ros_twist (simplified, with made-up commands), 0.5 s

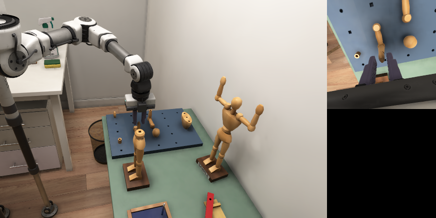R 656 32 877, 0 0 -100, 99 16 0, 23. Base. Camera 600 -674 1457, 17 80 -58, 99 -13 11

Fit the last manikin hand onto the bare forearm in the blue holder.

twist: {linear: {x: -0.075, y: 0.108, z: 0.076}, angular: {x: 0.00, y: 0.00, z: 0.00}}
gripper: {position: 0.026}
cmd_vel: {linear: {x: 0.000, y: 0.000}, angular: {z: 0.000}}
